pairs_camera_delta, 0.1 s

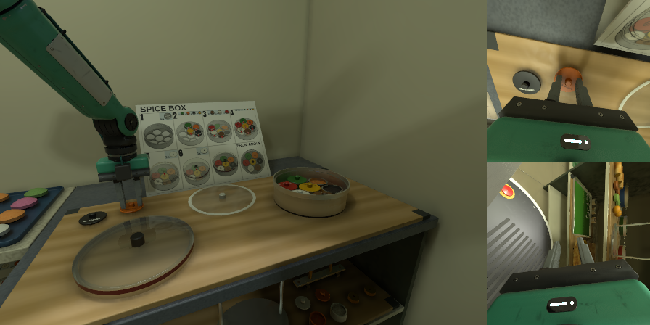R 185 555 251, -68 39 62, -37 -91 16, 34. L -294 103 592, 2 95 30, 93 -13 34, 28. Base. Camera 1127, -2 -95 -31

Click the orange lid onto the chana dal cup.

R: position x=+0 y=+0 z=+0 | L: position x=+0 y=+0 z=+0 rotation rx=+0.1 ry=+0.0 rz=+0.0
